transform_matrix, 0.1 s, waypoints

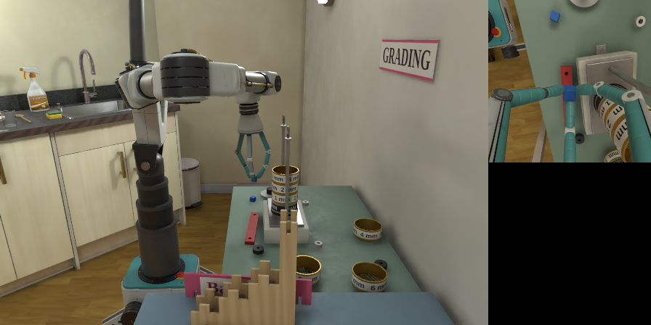R 391 -217 149, 6 -3 -100, 77 -64 7, 16, tips 0 -15 199, 13 8 199, -11 7 199. Base. Camera 355 -1303 569, 0 95 -33, 100 -1 -2
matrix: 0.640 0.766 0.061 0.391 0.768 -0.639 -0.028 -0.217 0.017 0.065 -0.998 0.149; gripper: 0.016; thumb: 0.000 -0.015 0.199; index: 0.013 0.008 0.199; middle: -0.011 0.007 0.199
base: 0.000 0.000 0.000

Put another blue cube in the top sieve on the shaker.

matrix: 0.865 0.500 0.037 0.409 0.501 -0.865 -0.032 -0.259 0.016 0.047 -0.999 0.211; gripper: 0.002; thumb: 0.000 -0.007 0.197; index: 0.002 0.001 0.195; middle: -0.002 0.003 0.196
